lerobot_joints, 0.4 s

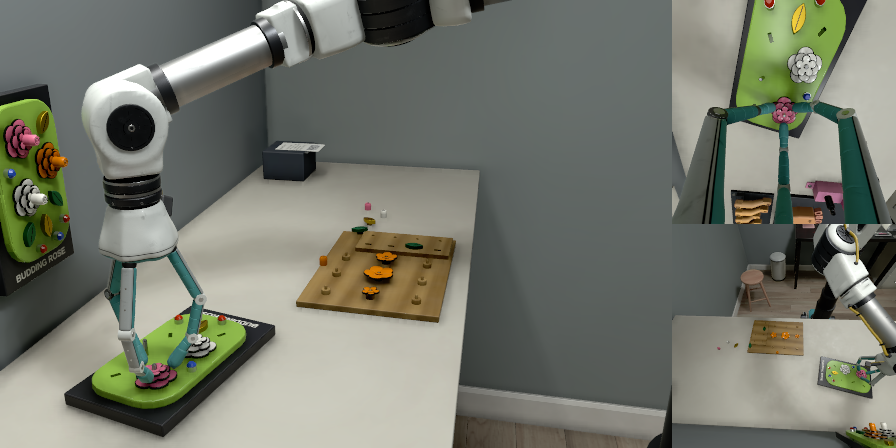R joints 81 2 -108 44 -84 71 62, 635 59 834, 0 0 -100, -94 34 0, 30, tips 0 -22 200, 18 11 199, -19 10 199. Torso joints 423. Base. Camera 243 655 1260, 25 -90 -35, -96 -27 -1
{"j1.pos": 81.3, "j2.pos": 2.5, "j3.pos": -107.9, "j4.pos": 43.8, "j5.pos": -83.6, "j6.pos": 70.7, "j7.pos": 61.8, "grip.pos": 17, "thumb_x.pos": 0.0, "thumb_y.pos": -21.6, "thumb_z.pos": 199.6, "index_x.pos": 18.4, "index_y.pos": 10.9, "index_z.pos": 199.2, "middle_x.pos": -18.5, "middle_y.pos": 10.3, "middle_z.pos": 199.4, "t1.pos": 423.0, "forward.pos": 0.0, "left.pos": 0.0, "turn_left.pos": 0.0}

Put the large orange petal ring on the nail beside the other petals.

{"j1.pos": 85.4, "j2.pos": 9.2, "j3.pos": -107.7, "j4.pos": 55.2, "j5.pos": -83.8, "j6.pos": 71.8, "j7.pos": 66.2, "grip.pos": 18, "thumb_x.pos": 0.0, "thumb_y.pos": -23.0, "thumb_z.pos": 199.7, "index_x.pos": 20.0, "index_y.pos": 11.5, "index_z.pos": 199.2, "middle_x.pos": -19.5, "middle_y.pos": 11.3, "middle_z.pos": 199.4, "t1.pos": 423.1, "forward.pos": 0.0, "left.pos": 0.0, "turn_left.pos": 0.0}
